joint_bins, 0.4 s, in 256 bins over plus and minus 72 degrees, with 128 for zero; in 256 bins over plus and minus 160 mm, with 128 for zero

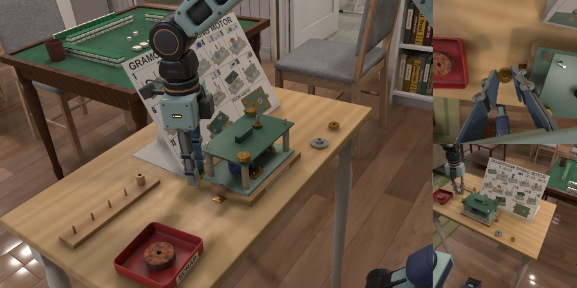R joints -14 31 -8 96 4 53 -4, 540 65 105, 0 -1 -100, 15 -99 1, 25. Torso joints 283. Camera 189 698 611, 36 -77 -53, -92 -37 -10

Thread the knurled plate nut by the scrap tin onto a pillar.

146 125 143 126 119 133 44 30 128
